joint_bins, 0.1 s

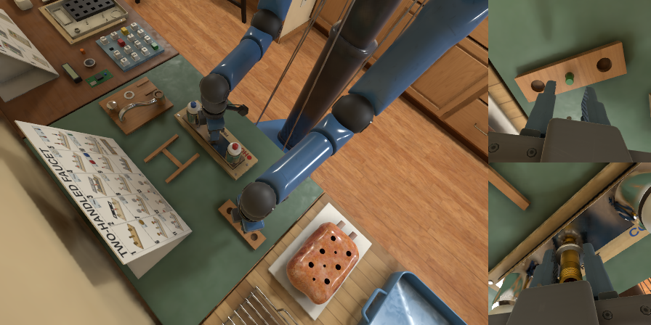R joints -18 14 86 0 -100 48, 500 -80 945, -1 0 -100, -50 -87 1, 34. L joints -1 34 57 0 -91 -29, 629 206 955, 0 0 -100, -50 -86 0, 34. Torso joints 830. Base. Camera 806 243 1702, -37 -21 -91, -71 69 13

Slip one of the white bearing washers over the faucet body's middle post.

128 128 124 128 132 128 68 128 128 128 128 128 128 93 128 128 128 128
